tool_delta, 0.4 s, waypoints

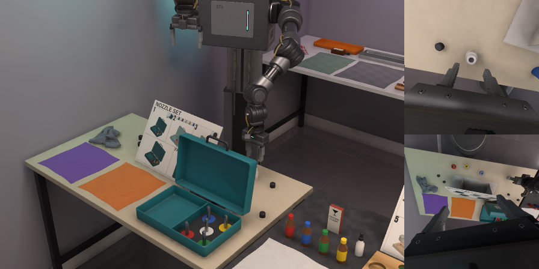R -78 678 2093, 0 100 0, 94 0 -34, 110. L 208 1121 1895, 0 100 1, -75 0 66, 56. Base. Camera 1230, -1 47 88, 100 2 0

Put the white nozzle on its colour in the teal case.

R500500500 L504501521499501500500
